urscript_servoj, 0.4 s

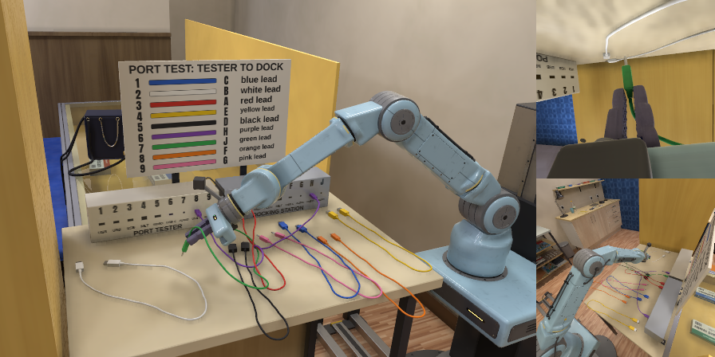R joints 9 47 0 78 28 0 145, 819 -127 89, 81 -14 -56, 10 99 -11, 9. Torso joints 428. Base. Camera 1055 758 599, -39 -84 -38, -91 41 5
servoj([0.1622, 0.8156, -0.0032, 1.3603, 0.4823, -0.0080, 2.5381])
rq_move(224)
set_torso([0.428])
set_base([0.000, 0.000, 0.0000])

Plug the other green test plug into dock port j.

servoj([0.1760, 0.8268, 0.0235, 1.3568, 0.4496, -0.0101, 2.5019])
rq_move(255)
